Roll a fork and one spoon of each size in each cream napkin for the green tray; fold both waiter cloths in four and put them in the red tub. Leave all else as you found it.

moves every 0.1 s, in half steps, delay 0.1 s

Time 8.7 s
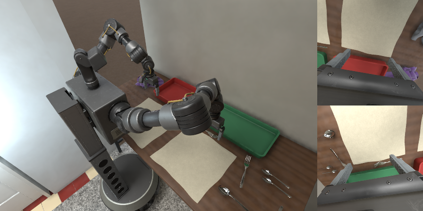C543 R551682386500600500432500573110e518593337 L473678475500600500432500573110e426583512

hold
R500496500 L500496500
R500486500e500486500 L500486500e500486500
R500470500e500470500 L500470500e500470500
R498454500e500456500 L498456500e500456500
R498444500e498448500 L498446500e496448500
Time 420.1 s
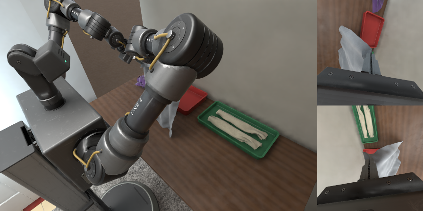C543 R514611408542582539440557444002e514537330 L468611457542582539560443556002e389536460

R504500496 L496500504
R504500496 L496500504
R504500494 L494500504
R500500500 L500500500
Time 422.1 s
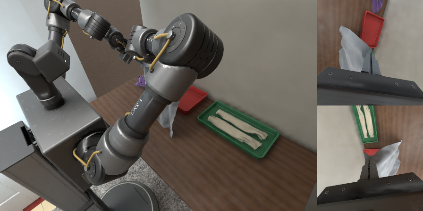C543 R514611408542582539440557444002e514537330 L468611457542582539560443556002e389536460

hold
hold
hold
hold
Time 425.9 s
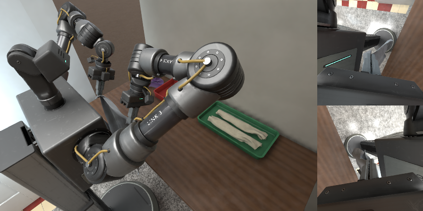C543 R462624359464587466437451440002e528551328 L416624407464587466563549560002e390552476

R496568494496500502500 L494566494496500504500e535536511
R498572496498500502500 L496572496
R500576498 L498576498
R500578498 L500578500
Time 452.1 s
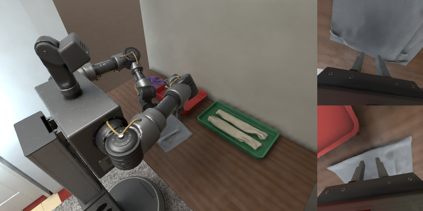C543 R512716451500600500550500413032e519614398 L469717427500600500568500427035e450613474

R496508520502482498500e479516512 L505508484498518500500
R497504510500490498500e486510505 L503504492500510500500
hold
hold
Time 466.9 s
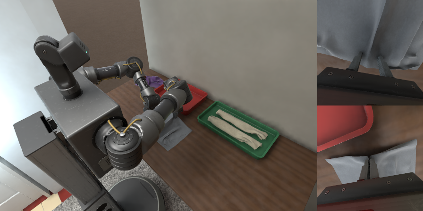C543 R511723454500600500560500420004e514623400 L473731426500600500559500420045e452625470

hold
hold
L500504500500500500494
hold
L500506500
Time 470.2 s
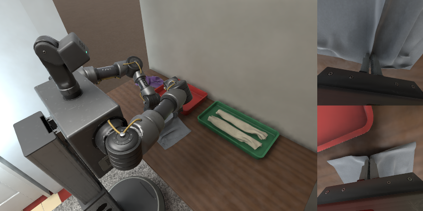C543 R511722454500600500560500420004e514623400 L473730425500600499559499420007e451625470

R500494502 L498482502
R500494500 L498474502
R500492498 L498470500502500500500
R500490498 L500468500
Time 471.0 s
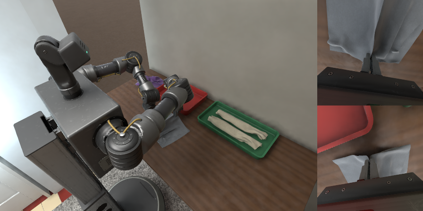C543 R511719454500600500560500420004e515620400 L473721426500600501560501420004e452618471

R500462500 L500460498
R500460500 L500460500
R500462500 L500460498
R500464500 L500460500
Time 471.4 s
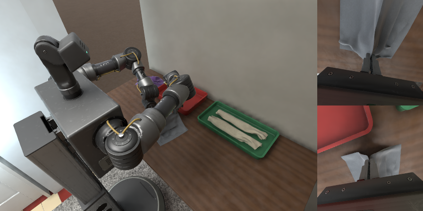C543 R511711454500600500560500420004e517615399 L473713426500600501560501420004e452612472

R500466500 L500462498
R500472500 L500470500
R500480500 L500480500
hold
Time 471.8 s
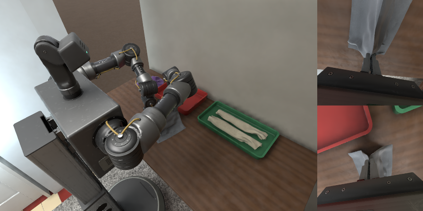C543 R511705454500600500560500420004e519611399 L473706426500600501560501420004e452606472

R500496500
hold
hold
R500494500 L500492498e502486498
R500486500 L500484498
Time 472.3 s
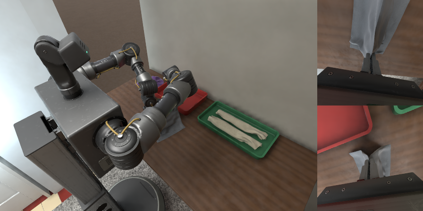C543 R511704454500600500560500420004e519610399 L473706426500600501560501420004e452605472

R500472500 L500470500498500500500
R500464498 L498462500
R500456500 L498452500
R500452498498498500500 L498448500
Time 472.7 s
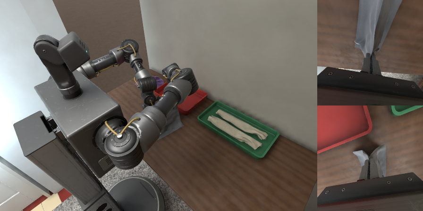C543 R511699454500600501560500420004e519607398 L473700426500600500560500420004e451601473

R500450500 L500446500
R500450498498500500500 L500448500
R502450498500504500500 L498448504498502502500
R502450498500508500500 L494450506498506502500
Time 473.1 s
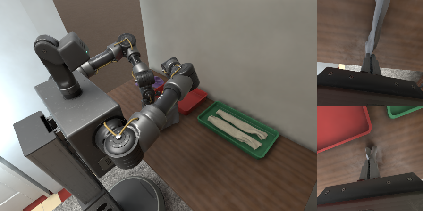C543 R511690454500600500560500420004e520601398 L473690426500600500560500420004e449593474

R504452496500512500500e503460492 L493450511498512500500
R504454494500514500500e501456492 L491452515500516500500
R506456494500518498500e499456492 L488456521500518500500
R504458494500522500500e500464494 L486460527500520500500
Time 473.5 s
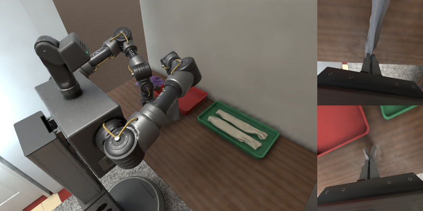C543 R512682454500600500555500416004e521594396 L472682428500600499554500416004e446586476

R502466494498526500500e498468494 L484468533500524500500
R500474496500528500500e500474494 L483474539500528500500
R498480496500530500500 L483480541500530500500
R498480496500530500500e500484496 L481480546500532500500
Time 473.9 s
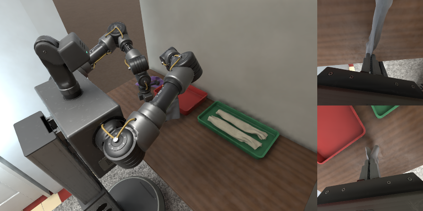C543 R512675453500600500539500408003e521587395 L469675434500600499539499408004e439580480

R498482496500530500500e498482496 L481482546500532500500
R498482496500530500500e496482498 L481482546502532500500
R496484498500532500500 L483486545502532500500
R492488499502532500500 L484488547502530500500e461484521
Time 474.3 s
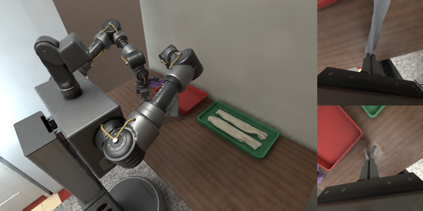C543 R512672452500600500519500402003e521584394 L466672443500600500519500402004e431577486

R490494501502530498500e500492498 L488492549502530500500e460488523
R488496501502530498500e496486498 L490494551504530498500e461490521
R488496503502530498500e494488500 L490496551504530498500e462496523
R486496501504530498500 L490496551504530496500e461496521
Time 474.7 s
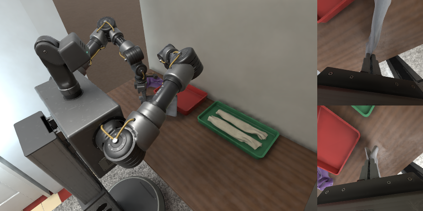C543 R510670452501600501499501400003e521583393 L463670452501600501500501400004e424575490

R486496501504530498500 L490496551504530498500
R488496501504530496500 L492498551504530498500
R486496503504530498500 L494496553506530498500
R486498505506528498500e494494502 L496498552506530498500
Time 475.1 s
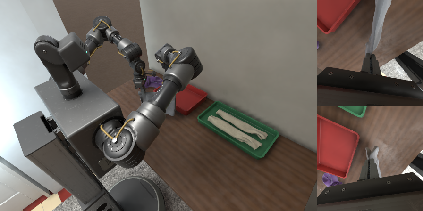C543 R508670452503600503482503402003e520582393 L462670461503600503483503402004e417574494

R484500505506530498500e490488503 L498498552506530496500
R482498505508530495500 L502500550506530496500
R482498503508530495500 L502500550508532495500
R482500503508530497500 L504500550508530497500
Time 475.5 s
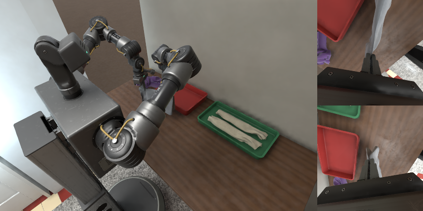C543 R504669454507600506461508408003e519581394 L461670472506600506462508408004e411575497

R484502505506530498500 L506500552508530497500
R484500507508530497500 L508500552508530497500
R485500511508530495500 L508500552510530495500
R483498511510528495500e483492509 L510500549510528495500
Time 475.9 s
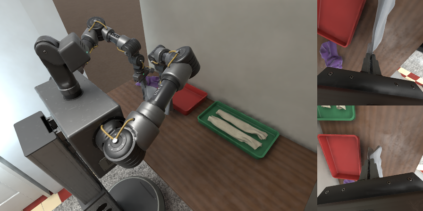C543 R502670454509599509447512416003e518582395 L462670480509599509447512416004e406576499

R485500513508526497500e479486510 L512498547510526495500
R487498511508524497500e481486507 L513500543510524497500
R491500509508520497500 L511500535508520497500
R494500506506514498500 L510500523506514500500
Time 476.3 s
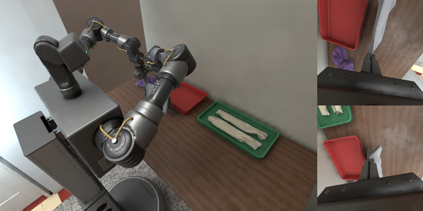C543 R499669457514598513432519429003e515581397 L465670490514598513432519429004e403576500

R498500504 L505498512
hold
hold
hold
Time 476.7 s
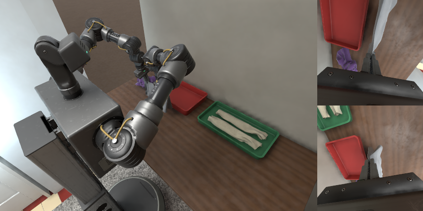C543 R498670458515598514429521433003e514581397 L466670492514598514429520433004e403577500

hold
L500500500
hold
hold
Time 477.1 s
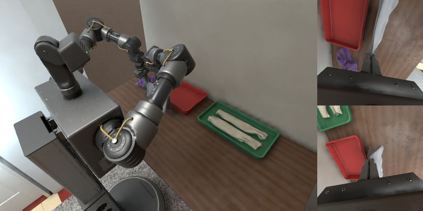C543 R498670458515598514429521433003e514581397 L466670492514598514429520433004e403577500

hold
hold
hold
hold
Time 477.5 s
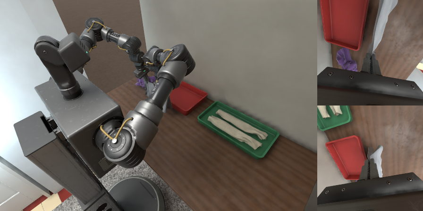C543 R498670458515598514429521433003e514581397 L466670492514598514429520433004e403577500

hold
hold
hold
hold
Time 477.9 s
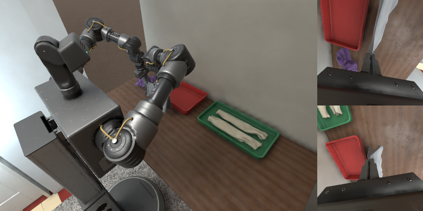C543 R498670458515598514429521433003e514581397 L466670492514598514429520433004e403577500

hold
hold
hold
hold
R500500498 L500500498
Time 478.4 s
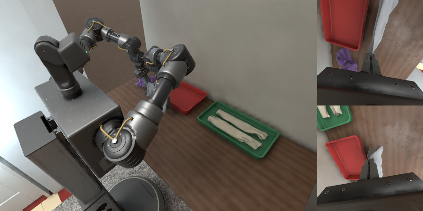C543 R498670458515598514429521433003e514581397 L466670492514598514429520433004e403577500

R498500496 L500500496500502498500 B501500501
R495500492 L496500494 B503500501
R493500490 L493498492 B505500502
R493500490 L493500490 B506500503
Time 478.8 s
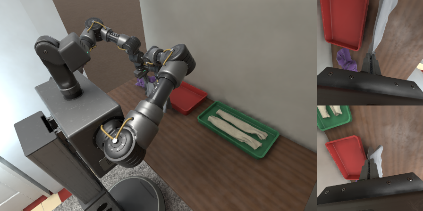C543 R498670458515598514429521433003e514581398 L465670492515598514429521433004e402577501

R493500488500502500500 L493500488 B507500504
R491500483 L491500485 B509500504
R488498479 L491498481500502502500 B510500505
R488498477 L490500479e504490496 B511500505
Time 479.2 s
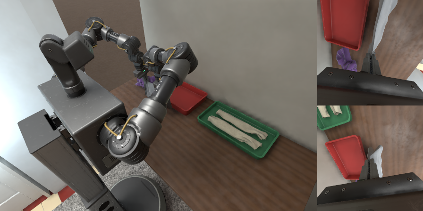C543 R498670458515598514429521433003e517580400 L465670493515598514429521432004e403577503

R488500477500502500500 L490500477e504488496 B512500506
R486500473 L488500475500502500500 B514500506
R486500471498504500500 L488500475 B514500506
R486500469 L488500473500504500500 B515500506
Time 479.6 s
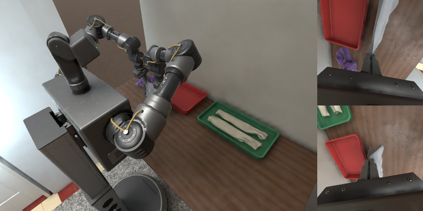C543 R497669459515598514430521432003e521580404 L464670493515598514430520432004e404575505

R483500467 L488500471 B516500507
R483500465500502500500 L488498469500504500500 B517500508
R483500463 L487500467 B517500508
R485500463500504500500 L487500467498504500500 B517500508
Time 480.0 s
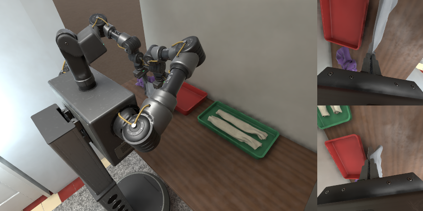C543 R497670459515598514430521432003e526579410 L464670493515598514430521432004e407575509

R485500463500504500500 L487500467 B517500508
R483500463500504500500e504488494 L487500467500504500500 B518500508
R481498461 L487498465 B518500508
R483500461498504500500 L487500465500504500500 B518500508
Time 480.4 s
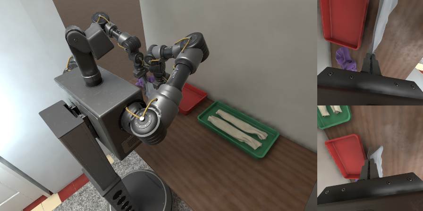C543 R497670459515598514430521432003e531578416 L464670493515598514430520432004e409574514

R485500461 L487500465500504500500 B518500508
R485500461500504500500 L487500465500504500500 B518500508
R485500463500504500500 L490500469500504500500 B517500508
R485500465 L490500469 B516500508
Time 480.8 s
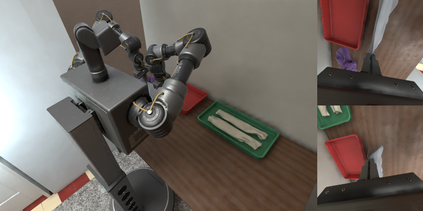C543 R497670459515598514430521432003e535577423 L464670493515598514430521432004e414573518

R485500465498504500500 L490498469500504500500e519490489 B515500507
R487500467 L490498469500504500500e519486489 B515500507
R487500467500504500500 L492498471 B514500506
R490500471 L494500474500504500500 B513500506
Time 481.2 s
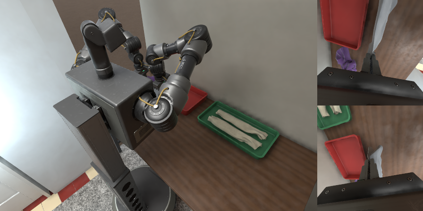C543 R497670458515598514430520432003e538576431 L464670492515598514430521432004e418571521

R490500473500504500500 L494500476 B512500505
R492498477 L494500478 B511500505
R492498479 L495500480500502502500 B509500504
R495498480500502500500 L497500484500504500500 B508500504
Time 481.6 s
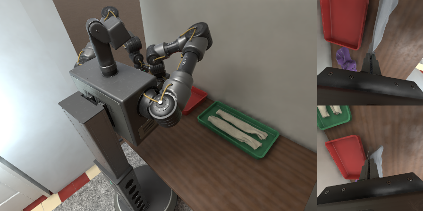C543 R497670458515598514429521432003e539576436 L464670492515598514430521432004e422570523

R495500482 L497498486 B507500503
R497500486500502500500 L499498488 B506500502
R497500490 L499500490 B504500502
R499500492500502500500 L502500494500502500500
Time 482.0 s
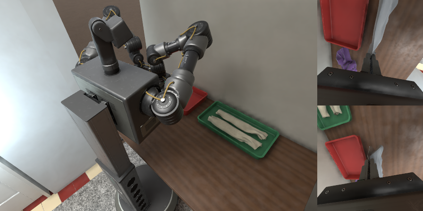C543 R498670458515598514429521432003e540575440 L465670492515598514429521432004e425570525

R502500494 L502500496
R502498494 L504498496
hold
L502500500
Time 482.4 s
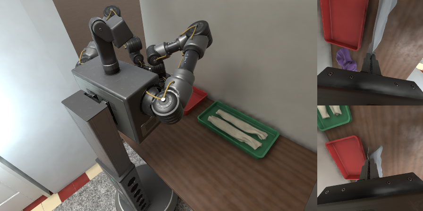C543 R498669457515598514429521433003e540575440 L465670492515598514429521433004e426570525

L500500502
hold
R500500500
hold
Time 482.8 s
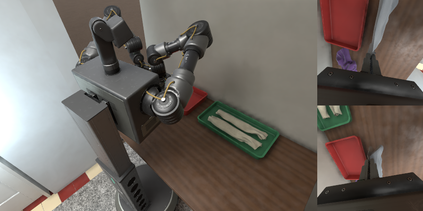C543 R498669457515598514429521433003e541575440 L465670492515598514429521433004e426570525

hold
hold
hold
hold
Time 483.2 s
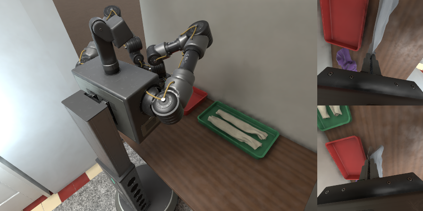C543 R498669457515598514429521433003e541575440 L465670492515598514429521433004e426570525

hold
hold
hold
hold
